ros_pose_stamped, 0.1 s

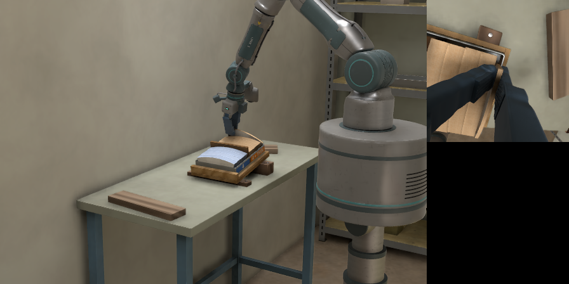R 612 56 133, 23 -11 -97, 31 -93 18, 5. Camera -1168 1606 704, 75 -61 -25, -63 -77 1
pose: {position: {x: 0.6121, y: 0.0560, z: 0.1327}, orientation: {x: 0.977, y: 0.169, z: 0.105, w: 0.075}}
gripper: {position: 0.0046}

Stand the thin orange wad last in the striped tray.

pose: {position: {x: 0.6118, y: 0.0552, z: 0.1301}, orientation: {x: 0.977, y: 0.169, z: 0.105, w: 0.075}}
gripper: {position: 0.0000}
